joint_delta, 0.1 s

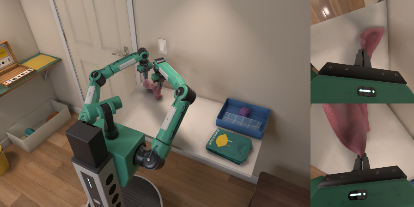R joints 130 9 -113 71 -49 85 3, 632 9 937, 7 8 -99, 77 -64 0, 4. L joints 115 23 -92 64 106 -106 -73, 690 164 942, 3 0 -100, 90 -44 3, 4. Torso joints 320. Base. Camera -625 -718 1952, 66 41 -63, 49 -87 -5

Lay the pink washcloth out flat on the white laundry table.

R509528497476499553443501 L524453499467523485589496 B500500500
